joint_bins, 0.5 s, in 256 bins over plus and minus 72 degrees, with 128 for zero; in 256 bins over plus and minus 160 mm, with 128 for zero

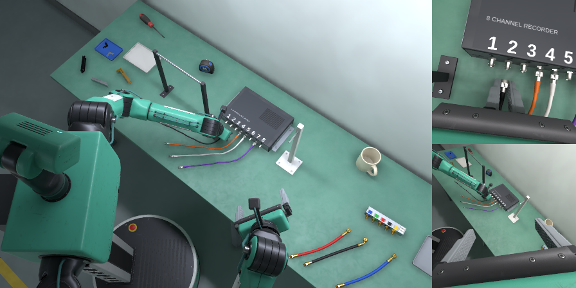R joints 73 24 -38 99 -83 89 -45, 574 -16 1482, 1 76 -65, 90 28 33, 110. L joints -9 38 -10 96 10 -69 -110, 457 508 868, 28 35 -89, 78 -62 0, 14. Torso joints 896. Camera 516 -323 2478, -6 43 -90, 100 2 -5

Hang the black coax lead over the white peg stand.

128 128 128 128 128 128 128 255 127 129 129 131 129 126 128 66 128
